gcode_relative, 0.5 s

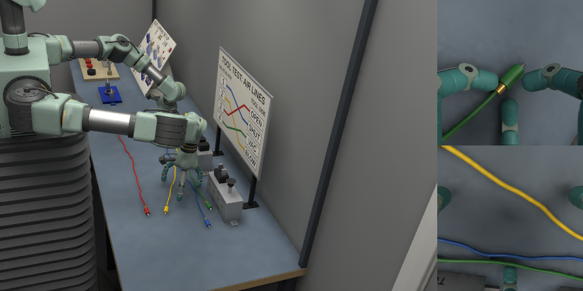R 498 -140 24, -14 -3 -99, 34 94 -7, 125, tips 0 -70 146, 61 35 147, -61 35 147. L 572 427 11, -4 64 -77, -5 77 64, 26, tips 0 21 133, 19 -11 133, -18 -11 133. Base. Camera 102 -1358 974, 34 79 -52, 94 -34 9

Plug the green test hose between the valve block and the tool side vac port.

T1 G91 G1 X-21.5 Y-56.1 Z0.6 A0.0 B0.0 C0.0 S98.2
T1 M100 (thumb) 0.0 15.0 0.1
T1 M100 (index) -13.2 -6.8 0.1
T1 M100 (middle) 12.6 -6.9 -0.1
T2 G91 G1 X-0.3 Y0.0 Z0.2 A0.0 B0.0 C0.0 S26.2
T2 M100 (index) -0.9 -0.5 0.7
